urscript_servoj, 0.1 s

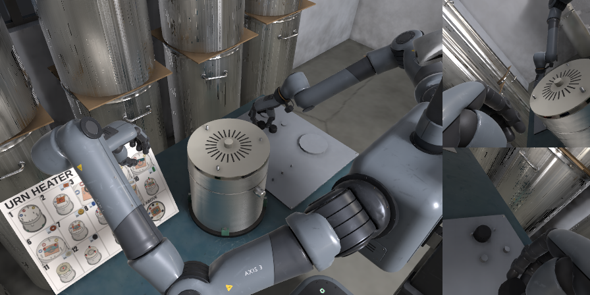R joints 72 67 -102 100 50 -22 48, 623 -200 74, 1 0 -100, 87 49 1, 23, tips 16 26 123, 25 65 125, 6 66 124, -13 42 57. L joints 26 63 17 92 115 -99 -47, 523 367 373, 10 -33 -94, -26 90 -35, 20, tips 17 -29 123, 25 -65 125, 6 -65 124, -14 -66 121. Torso joints 622. Base. Camera -51 624 991, 52 -48 -70, -67 -74 0
servoj([1.2538, 1.1751, -1.7757, 1.7530, 0.8806, -0.3793, 0.8460]) # right
rq_move(194) # right
set_thumb([0.016, 0.026, 0.123]) # right
set_index([0.025, 0.065, 0.125]) # right
set_middle([0.006, 0.066, 0.124]) # right
set_ring([-0.013, 0.042, 0.057]) # right
servoj([0.4560, 1.0945, 0.2948, 1.6052, 2.0115, -1.7336, -0.8222]) # left
rq_move(203) # left
set_thumb([0.017, -0.029, 0.123]) # left
set_index([0.025, -0.065, 0.125]) # left
set_middle([0.006, -0.065, 0.124]) # left
set_ring([-0.014, -0.066, 0.121]) # left
set_torso([0.622])
set_base([0.000, 0.000, 0.0000])

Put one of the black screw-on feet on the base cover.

servoj([1.3160, 1.2199, -1.7415, 1.8907, 0.8942, -0.4915, 0.8875]) # right
rq_move(233) # right
set_thumb([0.018, 0.041, 0.119]) # right
set_index([0.024, 0.056, 0.122]) # right
set_middle([0.006, 0.060, 0.122]) # right
set_ring([-0.013, 0.042, 0.056]) # right
rq_move(202) # left
set_thumb([0.017, -0.028, 0.124]) # left
set_ring([-0.015, -0.065, 0.121]) # left
set_base([0.000, 0.000, -0.0002])
